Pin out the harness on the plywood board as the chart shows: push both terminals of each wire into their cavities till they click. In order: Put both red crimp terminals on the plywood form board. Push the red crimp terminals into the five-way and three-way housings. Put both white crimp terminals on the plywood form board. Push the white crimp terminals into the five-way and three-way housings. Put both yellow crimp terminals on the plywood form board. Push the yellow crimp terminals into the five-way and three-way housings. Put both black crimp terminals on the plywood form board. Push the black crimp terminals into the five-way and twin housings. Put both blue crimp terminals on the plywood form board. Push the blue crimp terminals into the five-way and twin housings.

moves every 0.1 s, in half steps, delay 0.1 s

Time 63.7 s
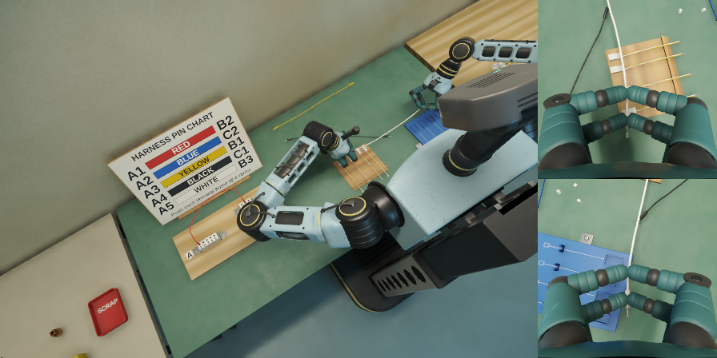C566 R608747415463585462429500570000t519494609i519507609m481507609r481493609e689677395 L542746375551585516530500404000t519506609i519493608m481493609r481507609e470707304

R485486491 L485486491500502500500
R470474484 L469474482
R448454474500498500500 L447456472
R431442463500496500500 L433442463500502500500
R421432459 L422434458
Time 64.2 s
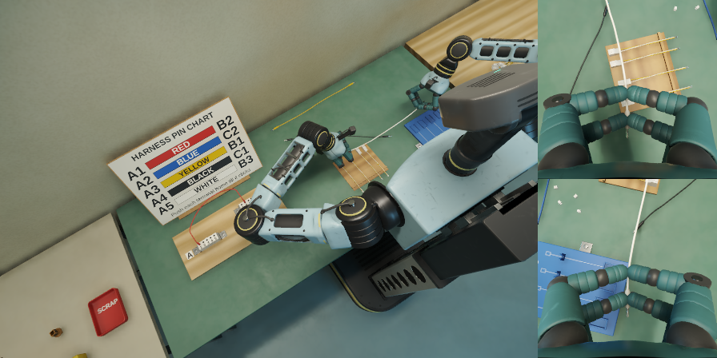C566 R603742412463585462429500570000t519494609i519507609m481507609r481493609e689678396 L537742373551585516529501404000t519506609i519493608m481493609r481507609e469704300

R415428457500496500500 L417428456498504501500
R415428457500496500500i500498499 L415428457
R418428458500496500500e440544555 L417428456497504499500
R429438464e442534549 L428438462
R445452471 L445452471499504498500
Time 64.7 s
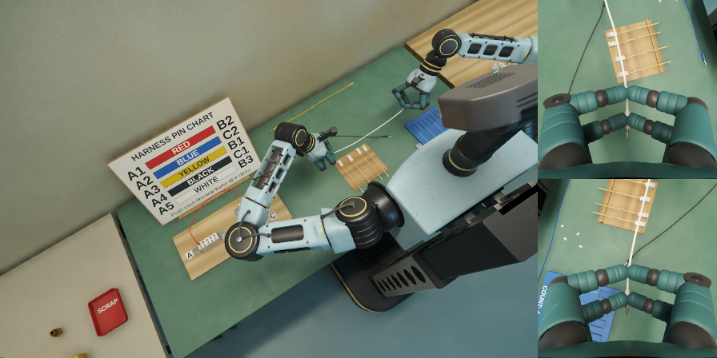C566 R587729405464585461427500568000t519494609i519507609m481507609r481493609e681687404 L521729365551585515528500404000t519506609i519493608m481493609r481507609e466694287

R466470479 L466470481
L483484490
hold
hold
hold
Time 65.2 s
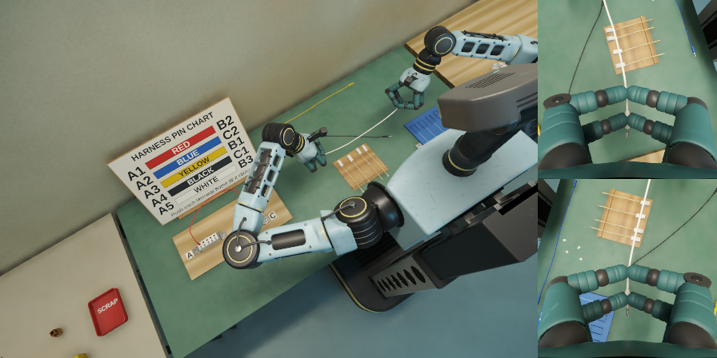C566 R581724402464585461427500568000t519494609i519507609m481507609r481493609e675690409 L515724362552584514526500403000t519506609i519493608m481493609r481507609e466689281

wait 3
R503500501
hold
hold
R502500499500498500500
R501500497
hold
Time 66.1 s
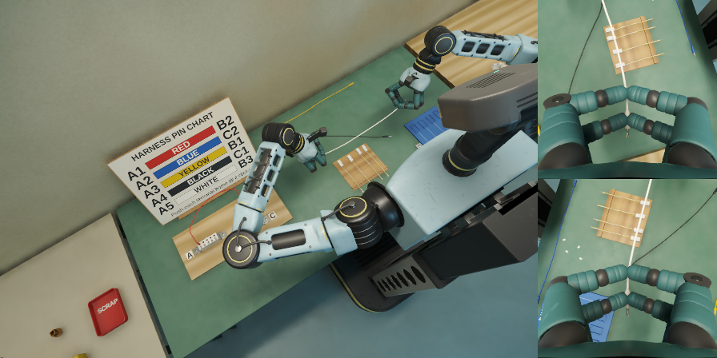C566 R581724402464585461426500568000t519494609i519507609m481507609r481493609e675690409 L515724362552584514526500403000t519506609i519493608m481493609r481507609e466689282

hold
hold
B499504500
B497510500
B495518500
B493526500
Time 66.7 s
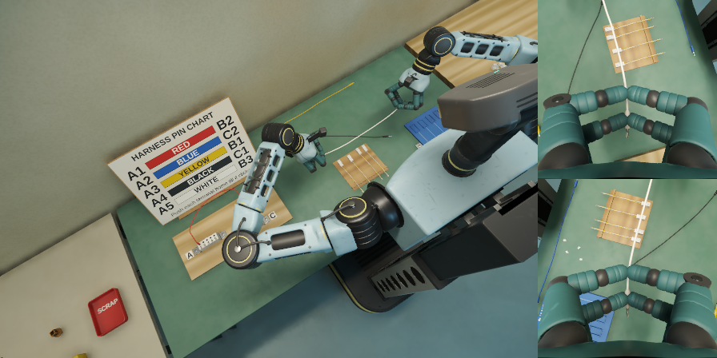C566 R580724401464585461426500567000t519494609i519507609m481507609r481493609e674690408 L515724361552585513526499403000t519506609i519493608m481493609r481507609e464689280

B491534500
B489540500
Ri500499499 B487546500
B486552499
B485557499
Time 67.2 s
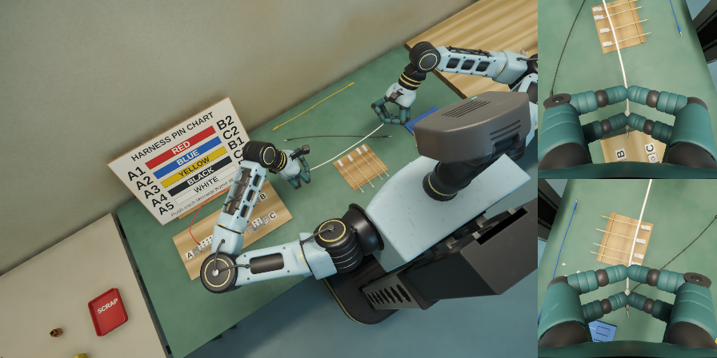C566 R567724387465585461426500567000t519494609i519507609m481507609r481493609e660690394 L501724346552585514526500403000t519506609i519493608m481493609r481507609e451689266

B483561500
B482565500
B481568500
B481570500
B481570500
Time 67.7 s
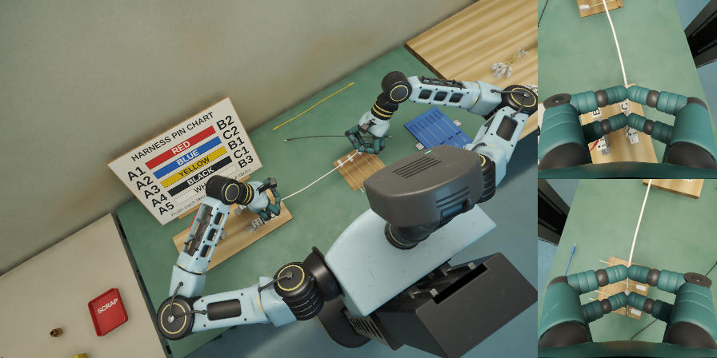C566 R544724362465585461426500567000t519494609i519507608m481507609r481493609e637690369 L478724322552585514526500403000t519506609i519493608m481493609r481507609e428689242

Ri500498499 B481571499
B480570499
L501498497 B481569500
B482567500
B483564500
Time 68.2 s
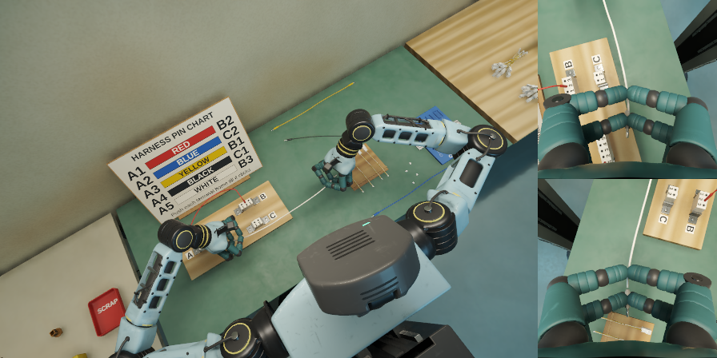C566 R517724333465585461426500567000t519494609i519507608m481507609r481493609e611690341 L451724293552584514526500403000t519506609i519493608m481493609r481507609e401689214

B483559500
B485554500
B486549499
B488544499
B490537500
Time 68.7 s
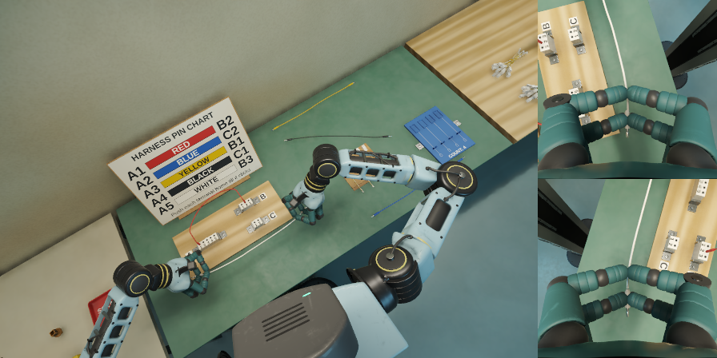C566 R495724310465585461426500568000t519494609i519507608m481507609r481493609e589690318 L429724270552584514526500403000t519506609i519493608m481493609r481507609e380689191

B492530500
B494523500
B496515500
B498507500
hold
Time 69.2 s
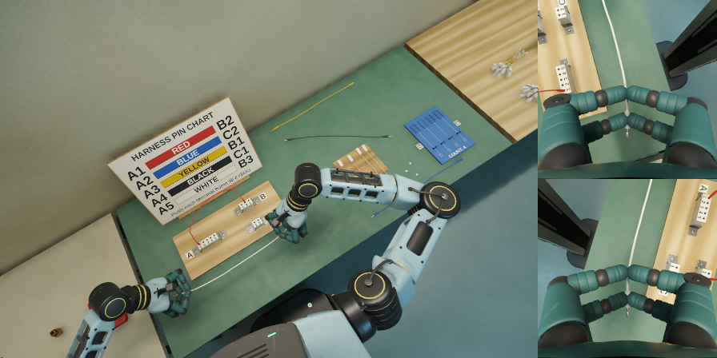C566 R485724299465585461426500568000t519494609i519507608m481507609r481493609e579690307 L419724259552584514526500403000t519506609i519493608m481493609r481507609e369689180

hold
hold
hold
hold
hold
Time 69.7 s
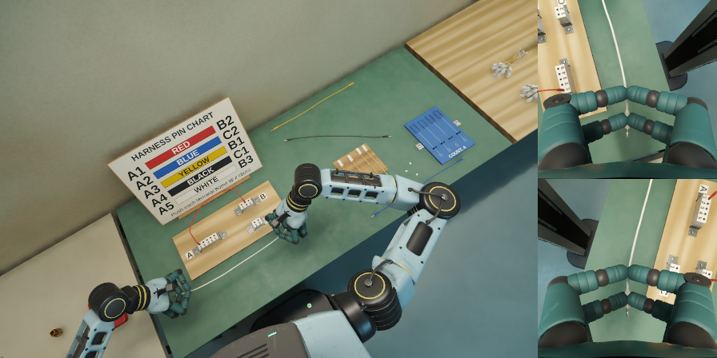C566 R485724299464585461426500568000t519494609i519507608m481507609r481493609e579690306 L419724259552585513526500403000t519506609i519493608m481493609r481507609e369689179

hold
R501518497500496500500 L502518499500504500500
R500538496502490499500 L504538498501510502500
R497568493502482499500 L503568497501520502500
R494588491504474498500 L504588498500526504500
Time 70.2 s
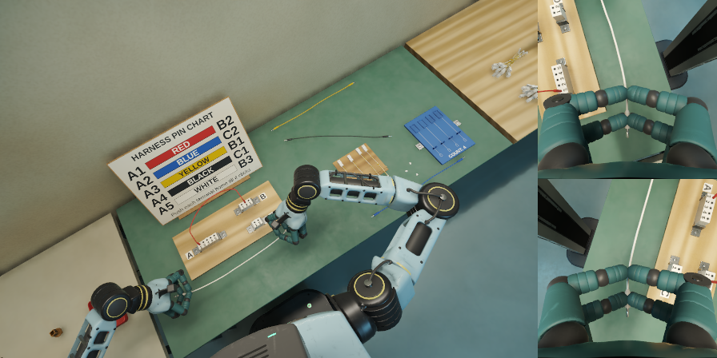C566 R485727299466585460424500566000t519494609i519507608m481507609r481493609e578690306 L419727259552585512523500403000t519506609i519493608m481493609r481507609e369690179

R490602491504468498500 L502602499500532504500
R485604491506462498500 L500604500500538506500
R480592489506458498500 L498592501500542506500
R473572487507456497500 L496574500501546508500
R468546485507454497500 L494546502501546508500
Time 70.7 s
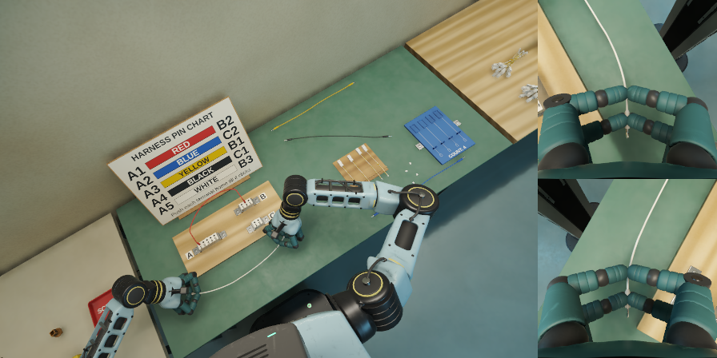C566 R482746297477586455411500546000t519494609i519507608m481507609r481493609e572699308 L419746259551586500499500400000t519506609i519493608m481493609r481507609e370698185

R464524485507454497500 L493524505501548508500
R457508485508452499500 L492510507501548508500
R455502486508452499500 L490502508503548507500
R453500485508452499500 L493500509503548507500
R451500485508452499500 L494500511503548507500
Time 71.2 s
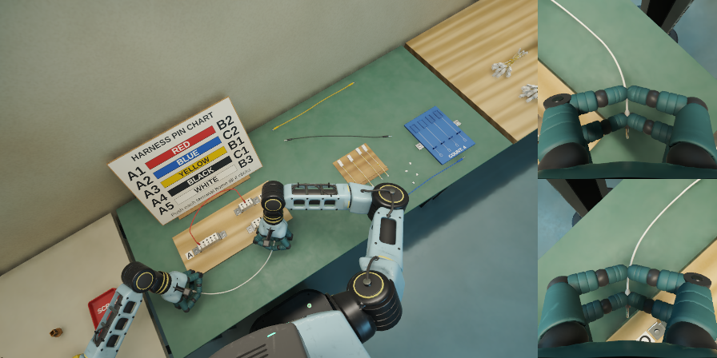C566 R475751295493589454401500516000t519494609i519507608m481507609r481493609e557706313 L417750260545588485468500405000t519506609i519493608m481493609r481507609e371702194

R450500484508452499500 L496500512503548507500
R448500484507452501500 L496502512503548507500
R450502484507452501500 L499502513505550507500
R449502482507452501500 L502504514505550507500
R453504480507454501500 L507504517505550507500e511500549
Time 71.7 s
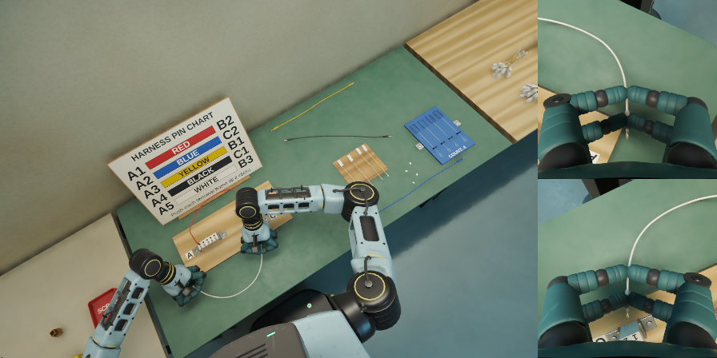C566 R465751292507591458401500484000t519494609i519507608m481507609r481493609e539708315 L416751262534590474439500421000t519506609i519493608m481493609r481507609e372704203

R454502482508454503500 L510504515505548507500e511496549
R460504482508452503500 L518502517506548504500
R462504485506454504500 L520504518506546504500e513492547
R468518496505466502500 L511518521503534503500e511488543
R474532511 L500532526e510492535
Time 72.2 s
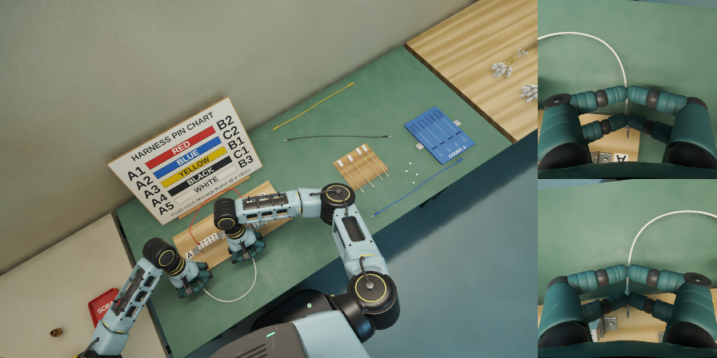C566 R457752289518592466411500454000t519494609i519507608m481507609r481493609e524708314 L418752266522592468417500444000t519506609i519493608m481493609r481507609e375704212

R482546518 L491548525
R488552518501498502500 L489552522
R495542513i500499499 L494542511
L498524505503500501500
hold
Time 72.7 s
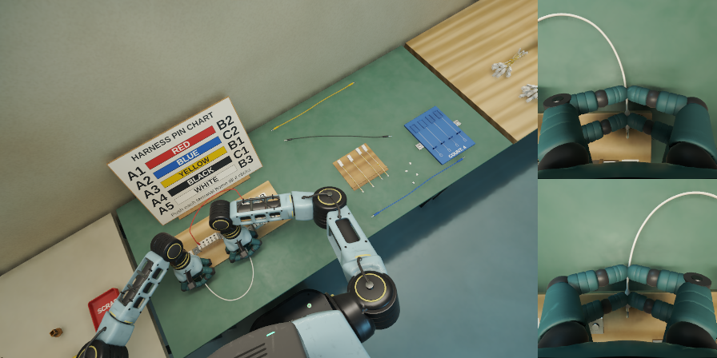C566 R454760292520593468414500449000t519494609i519507608m481507609r481493609e519709313 L416760270519592467414500449000t519506609i519493608m481493609r481507609e377704217

hold
hold
hold
hold
Ri500498499
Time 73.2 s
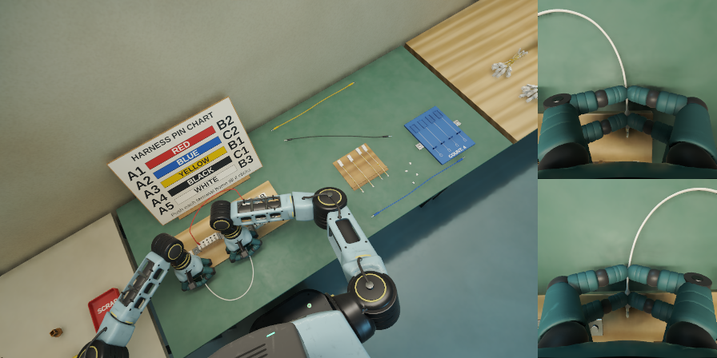C566 R453761292519593468414500449000t519494609i519507608m481507609r481493609e520709312 L416761270519593468414500449000t519506609i519493608m481493609r481507609e377705217

L504498498i500502499
hold
hold
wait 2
Rt500498500i500501500m500500499r500499499 Lt500502500i500499500m500499499r500501499
Rt500492500i500507500m500506500r500494500 Lt500507501i500494501m500494500r500506500
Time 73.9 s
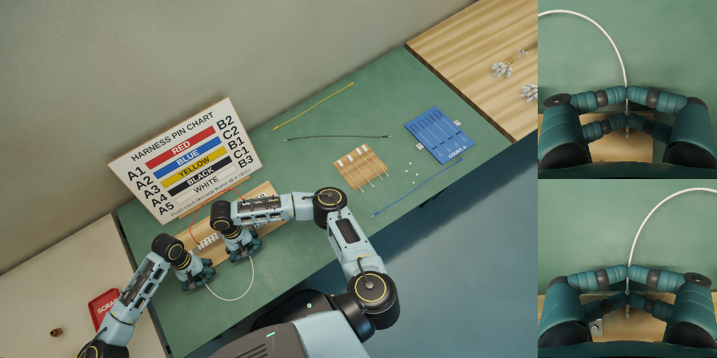C566 R453761292519593468414500449000t519494609i519507608m481507609r481493609e520709312 L416761270519593468414500449000t519506609i519493608m481493609r481507609e377705217

Rt500489500i500510500m500509500r500491500 Lt500509500i500491500m500491500r500509500
Ri500509501m500509501r500491501 Lt500508500i500492500m500492500r500508500
hold
Rm500503500 Lm500497500
Rt500501500i500501500r500499500
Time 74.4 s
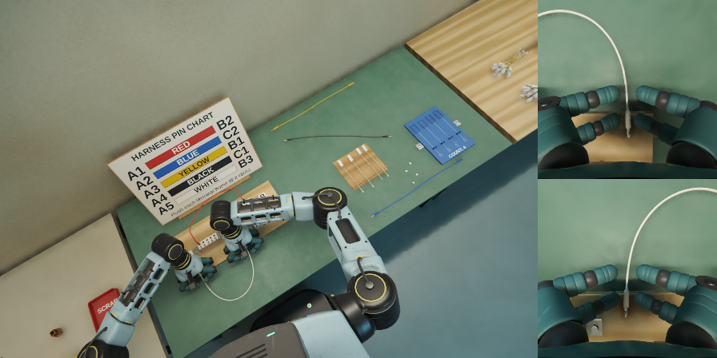C566 R453761292519593468414500449018t519483609i519517609m481516609r481484609e520709312 L416761270519593468414500449016t519516609i519484609m481484609r481516609e377705217

Ri500499500
Ri500499500
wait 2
R502500495508502503500e504492505 L503500497506498504500
R503502492514504507500 L506502493515496509500
R506504489525506514500 L507506491524494516500
R508508488533508517500 L508508488532492521500
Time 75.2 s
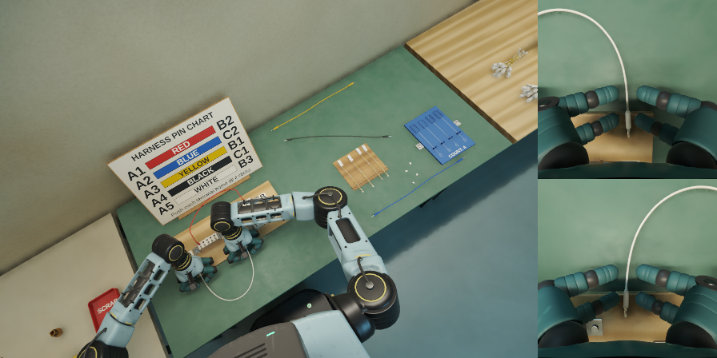C566 R453761292518594470414500450016t519484609i519516609m481517609r481483609e520709313 L417761270518594470414500449017t519517609i519484609m481483609r481516609e376704216

R508510488539508521500 L511512489536490524500
R508512488541510522500 L509512490538490525500
R504514490541510522500 L508514493540490525500
R503514492539510521500t500504501i500496500m500496500r500504500 L507516495540490523500t500496500i500504500m500504500r500496500
R501516493531506518500t500502499i500496498m500496498r500504498 L507516495531492518500t500498499i500504498m500504498r500496498
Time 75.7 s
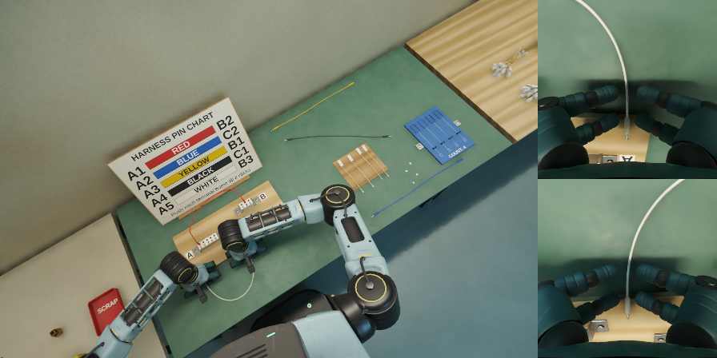C566 R454764291504600494411501455016t519484609i519516609m481517609r481483609e526709314 L417764269503600493418499443017t519517609i519484609m481483609r481516609e374704209

R502516495522504511500t500503500i500497500m500496500r500504500 L506514498521494513500t500497500i500503500m500504500r500497500
R503512497511502506500t500503499i500496498m500496498r500504498 L504510498t500497499i500504498m500504498r500496498
Rt500500501i500500501m500500501r500500501 Lt500500501i500499501m500499501r500501501
Rt500500501i500500501m500500501r500500501 L501502497503500501500t500498499i500503499m500503499r500496499
Rt500504501i500496501m500496501r500504501 Lt500496500i500504501m500504501r500496501
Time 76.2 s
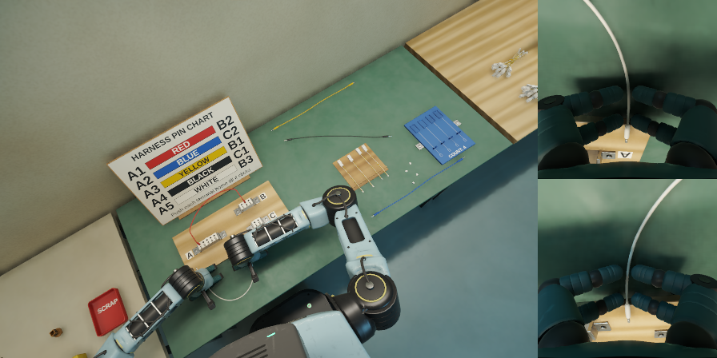C566 R454767290496600508409500458007t519488608i519512608m481512608r481488608e527710314 L418767269494600507420500440008t519513608i519488608m481488608r481512608e374705205

Rt500505500 L501500497t500495500i500504501m500504501r500496501
Rt500505500i500495500m500495500r500505500 Lt500496501i500504501m500504501r500496501
Rt500505500i500495500m500495500r500505500 Lt500496501i500504501m500504501r500496501
Rt500505500i500495500m500495500r500505500 Lt500495500i500505500m500505500r500495500
Rt500505500i500495500m500495500r500506500 Lt500495500i500505500m500506500r500495500
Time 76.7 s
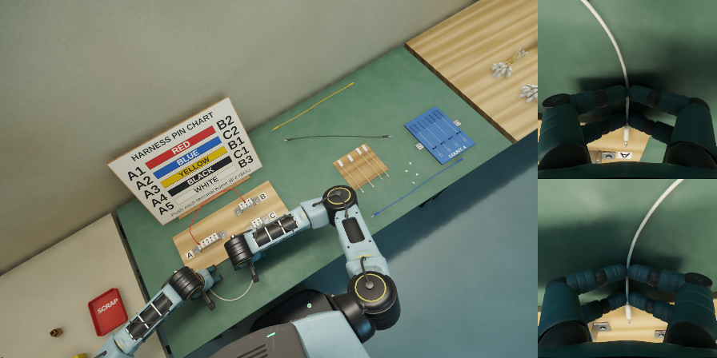C566 R454767290496600508409500458000t519493610i519508609m481508609r481492610e528710314 L418767269494600508420500440000t519507609i519493609m481492610r481508609e373705205

R502496499t500506499i500494499m500499499r500501499 L502496499t500494500i500506500m500501499r500499499
R502480499 L504480498t500494499i500506499
R504460498496502502500t500504496i500494495m500493495r500507495 L506460498498498496500t500497497i500504497m500506496r500494496
R504442498485510506500t500508492i500488489m500487490r500513490 L510442498497490486500t500493492i500511490m500513491r500488491
R506434498473516509500t500511489i500483484m500483486r500518485 L513434499495484472500t500489489i500516484m500517486r500483486
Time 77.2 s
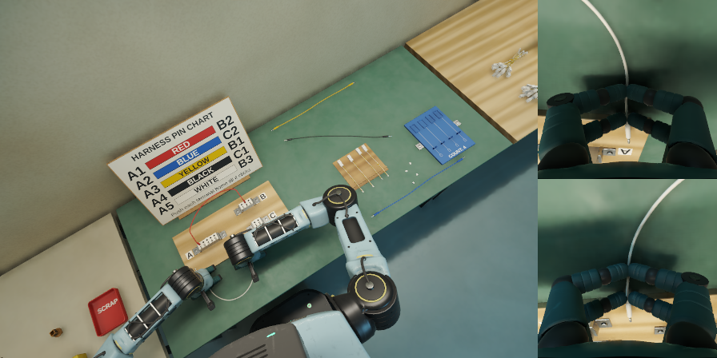C566 R454764290496600508409500458000t519495612i519507612m481508611r481492611e528709314 L418764269495600508420500440000t519505612i519493612m481492611r481507611e373705205

R506434500464522512500t500511489i500483484m500482484r500518484 L516434502493478462500t500488489i500517484m500518484r500482484
R506434504458524513500t500511490m500483485 L517434506491476456500r500484486
R506436509456526514500i500484486r500516486 L517436510490474454500
R505438513456526514500 L518438512490474454500m500516486
R507442517456526514500 L519440514490474454500
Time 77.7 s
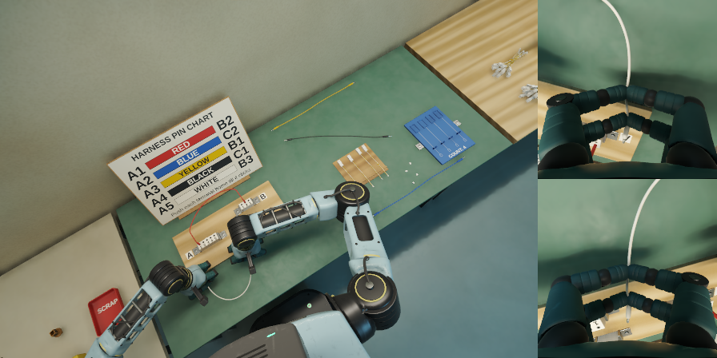C566 R455752290489598487405485472000t519496609i519506610m481506609r481495610e535707316 L421752269517599504430515430000t519505610i519494610m481495610r481505610e371701202

R506444521456526514500 L519442516492474454500
R507446523454526514500 L518444518492474454500e497494493
R506448526454526514500 L518448518492474454500e497494493
R508450529454526514500 L517450521492474454500
R508452531457526516500 L518454523492476454500
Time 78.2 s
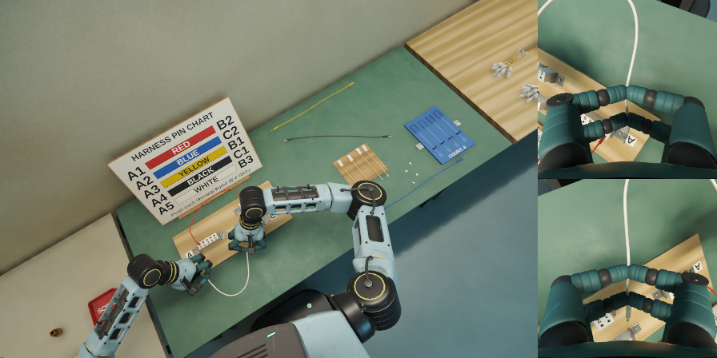C566 R456741293476589462404472496000t519496609i519506610m481506609r481495610e544707315 L425741272545589504451528418000t519505610i519494610m481495610r481505610e371700200

R509456533457526516500 L516456524492476454500
R508460536457526516500e537500491 L517460526490474454500
R509464537454526514500 L515462526490474454500
R507466538454526514500 L514464529492474454500
R508470540456526514500 L512470530492474454500
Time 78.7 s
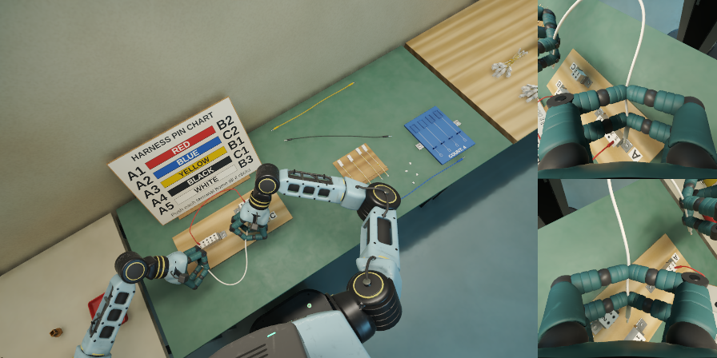C566 R457732300459572444409465521000t519496609i519506610m481506609r481495610e552707314 L429732277569572508475534409000t519505610i519494610m481495610r481505609e371701199

R508472540456526514500 L512472530492474454500
R508476540457526516500 L511476528492474454500
R507480543457526516500 L509480529492474454500
R507484543457526516500 L508484529492474454500
R507488543456526514500 L506488530490474454500
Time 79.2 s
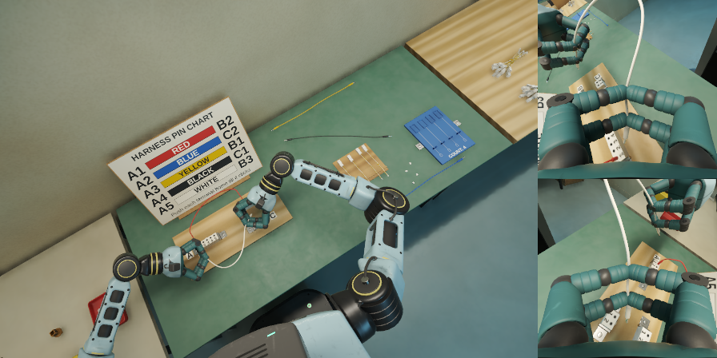C566 R458726307443549434418468547000t519496609i519506610m481505609r481495610e557710311 L432726284585549518502533405000t519505610i519494610m481495610r481505609e372706198

R505492543456526514500 L506494530490474454500
R504496542456526514500 L504498531490474454500
R504502542457526516500t500509492i500485487m500486487r500514487 L501502530492472454500
R503506540457526516500t500510491i500484486m500484486r500516486 L501506528492472454500
R503512540457526516500 L498510527493472455500
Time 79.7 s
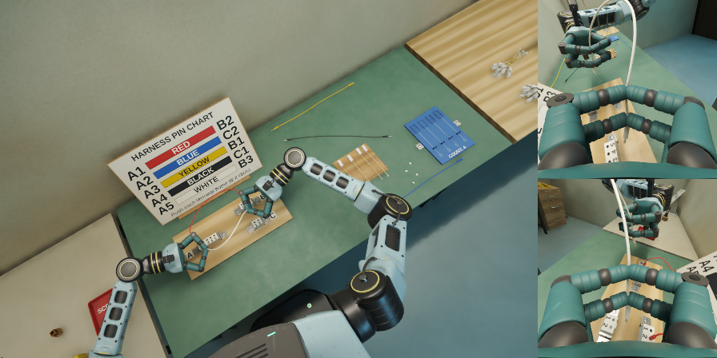C566 R458724316428523434430478568000t519496609i519506610m481506609r481495610e560714307 L433724290592523531526522406000t519505610i519494610m481495610r481505609e375712196

R501516539454526514500 L496516528493474455500
R499522539456526514500t500509493i500485488m500486488r500514488 L494520528491474456500
R498528538458526513500t500510492i500485487m500485487r500515487e485544469 L492528527491476456500e551564492
R497536534470520510500i500484486m500484486r500516486e475540476 L489536526493482468500t500490492i500515487m500515487r500486488e555564501
R494542528 L490544523t500489491i500516486m500516486r500485487
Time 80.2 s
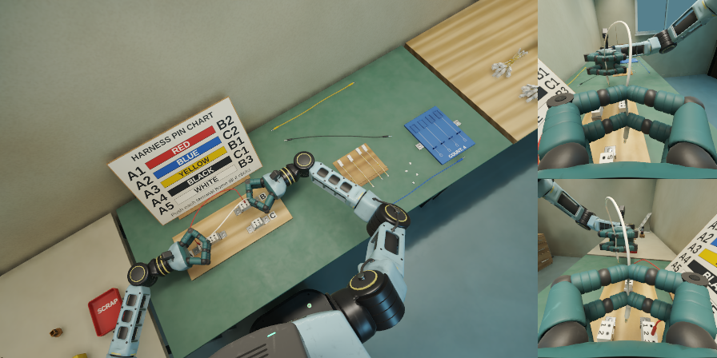C566 R458727324417498444445495583000t519496609i519506610m481505609r481495610e559721302 L431727296589498546546506412000t519505610i519494610m481495610r481505609e381721194

R495534519 L494534517499494492500i500516485r500484486
R496522510t500509493i500485488m500486488r500514488 L497522510t500490492i500515487m500515487r500486488
Ri500487489m500487489r500513489 Lt500493495i500511492m500511492r500490493
Rt500506496i500491493m500491494r500509493 Lt500494496i500509494m500509494r500492494
Ri500491494m500492494r500508494 Li500509493
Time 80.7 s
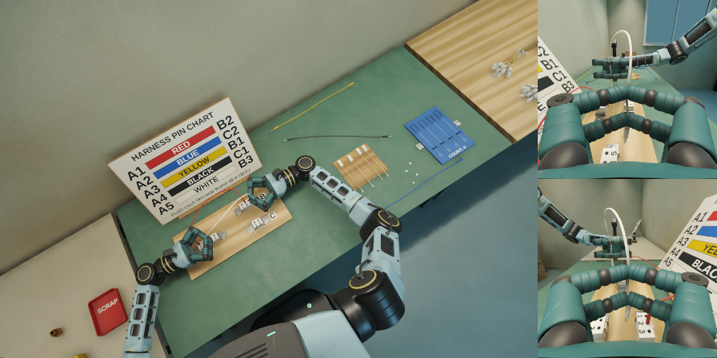C566 R457732329414491449449500586000t519496609i519506610m481506609r481495610e555725300 L430732300586491551551500414000t519505610i519494610m481495610r481505610e387728196

Lm500509493
hold
hold
hold
R501498497 L499498498
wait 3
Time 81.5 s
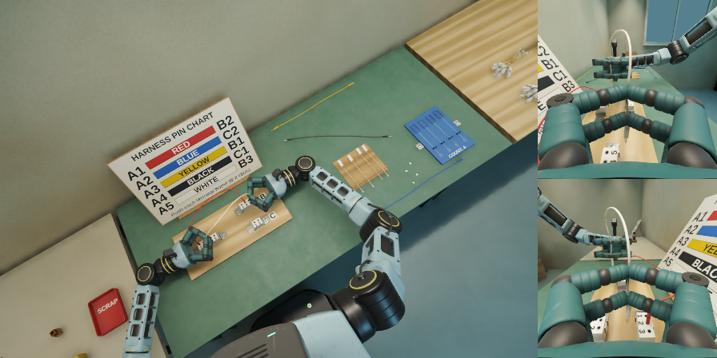C566 R457732329414491449449500586000t519496610i519507610m481506610r481495610e555725300 L430732300586491551551500414000t519505610i519494610m481494610r481505610e387728196

hold
R497500503 L499500503
R491502510 L497502508
R485504517 L493504516
R481506523 L489506522
R478510526500498500500 L488510524
R478514526 L488516524
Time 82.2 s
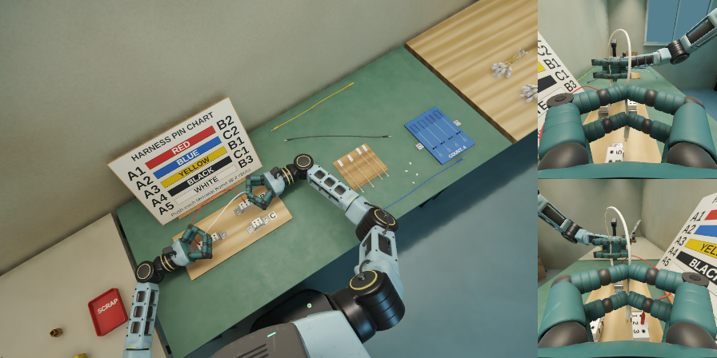C566 R455733331414491449449500586000t519496610i519507610m481506610r481495610e552725302 L429733302586491551551500414000t519505610i519494610m481494610r481505610e388728198

R480522521 L491522521
R486526514 L495528515
R491526506i500490492m500491493r500510492 L499526509
R496522500i500491493m500491494r500509493 L502522504
R497518497 L503518501
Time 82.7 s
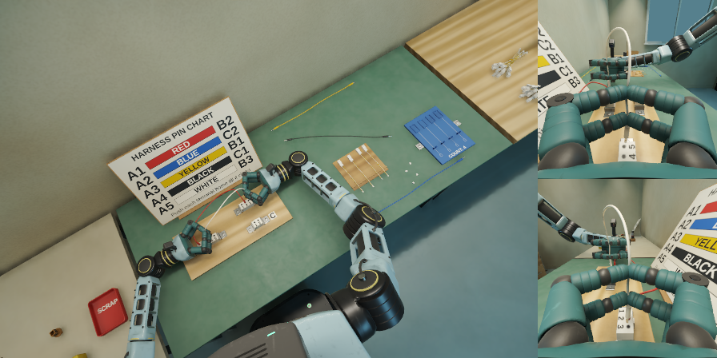C566 R451737335415491448448500585000t519496610i519507610m481506610r481495610e543725304 L427737306586491551551500414000t519505610i519494610m481494610r481505610e390729203

R497514497 L505514502
R496512495 L505512502
R496508495 L505510502
R496506495
R498504496 L500504500
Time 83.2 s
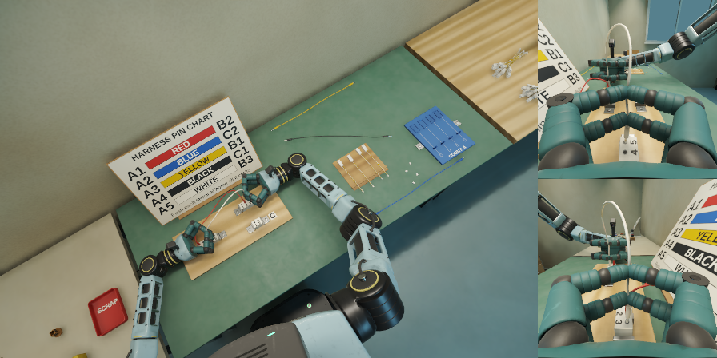C566 R450740335415491448448500586000t519496610i519507610m481506610r481495610e541725303 L428740307586491551551500414000t519505610i519494610m481494610r481505610e391730204

R500504496 L498502501
L498502501
R501504497 L498504501
R501504497t500507495i500489492m500490492r500510492 L500504500t500493495i500511492m500511492r500490492
R501504497t500508494i500488490m500488491r500512490 L500504500t500492493i500512490m500512490r500488490
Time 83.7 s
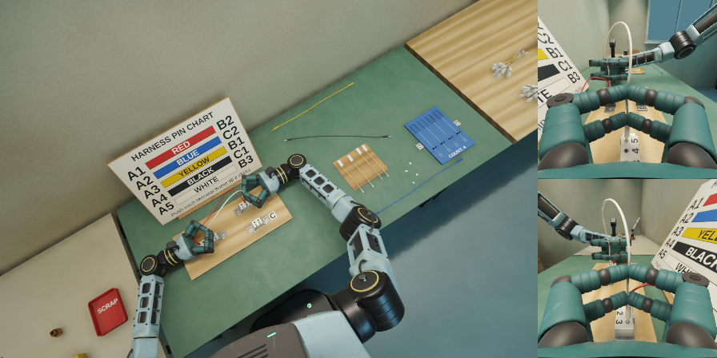C566 R450741334415491448448500586000t519496610i519507610m481506610r481495610e541725303 L428741307586491551551500414000t519505610i519494610m481494610r481505610e392730205

Rt500509493i500486489m500487489r500513489 Lt500491493i500514489m500514489r500487489
Rt500509492i500485487m500486488r500514487 Lt500490492i500515487m500515487r500486488
Rt500510491i500484486m500485486r500515486 Lt500489491i500516486m500516486r500484486
Ri500483485m500484486r500516485 Lt500489490i500517485m500516485r500484485
hold
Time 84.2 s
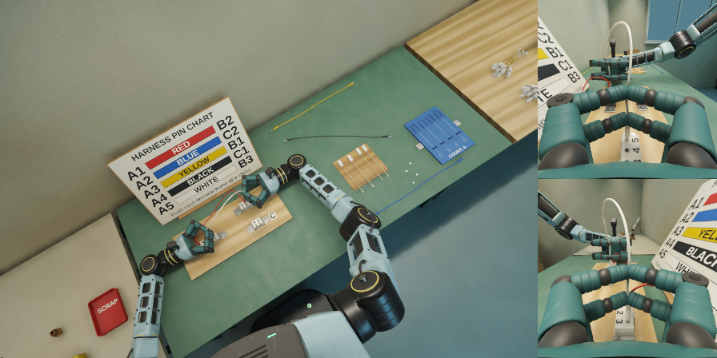C566 R450741334415491448448500586000t519496609i519506610m481505610r481495610e541725303 L427741307586491551551500414000t519505610i519494610m481495610r481505610e392730205

hold
R502504499 L499504498
R502506499 L499506498
R502510499 L499510498
R501514497 L501514497
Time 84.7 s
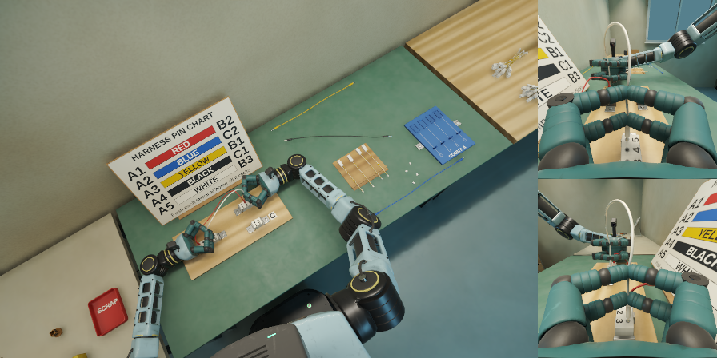C566 R450741334415491448448500586000t519496609i519506610m481505610r481495610e541725303 L427741307586491551551500414000t519505610i519494610m481495610r481505610e392730205

R501516497 L501516497
R501518497 L501518497
R500518500 L500518500
R500518500 L498518501
L498518501
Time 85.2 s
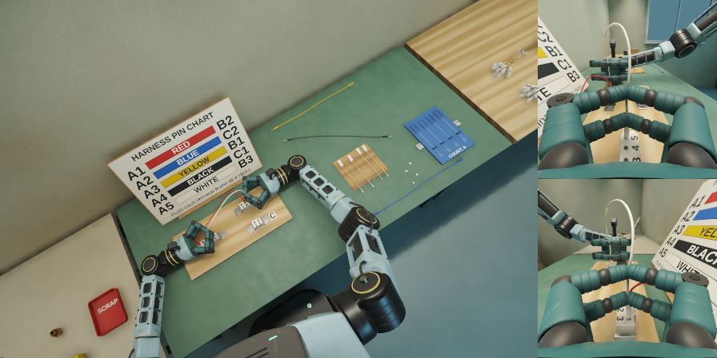C566 R450743334415491448448499586000t519496609i519506610m481505610r481495610e540725303 L428743307586491551551501414000t519505610i519494610m481496610r481504609e392730206

hold
Lr500485486
hold
hold
R502504499 L499504498
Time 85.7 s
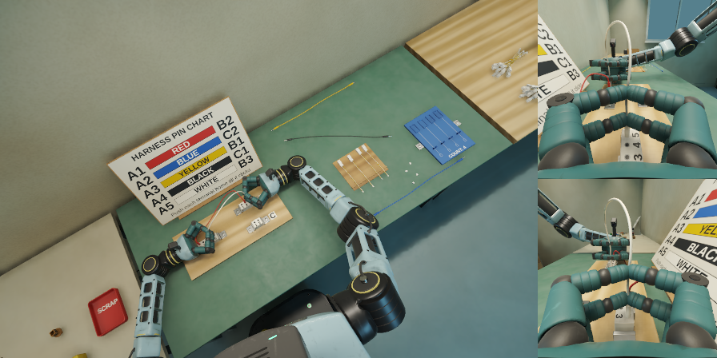C566 R450744334415491448448499586000t519496609i519506610m481505610r481495610e539726303 L427744307586491551551501414000t519505610i519494610m481495610r481505610e393731206

R502500499 L499500498
R502494499 L499494498
R502492499 L499492498
R501492497 L501492497
R501492497 L501492497t500490492i500515487m500514487r500486488
